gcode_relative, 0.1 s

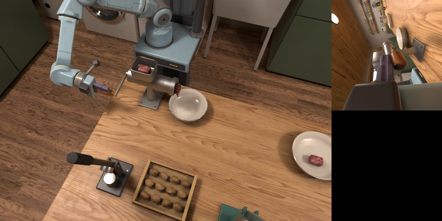R 593 -17 159, -2 99 -11, 0 -11 -99, 0. Base. Camera 1071 413 959, -50 -18 -85, -35 94 0

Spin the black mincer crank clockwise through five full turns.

G91 G1 X-7.0 Y-0.4 Z-23.0
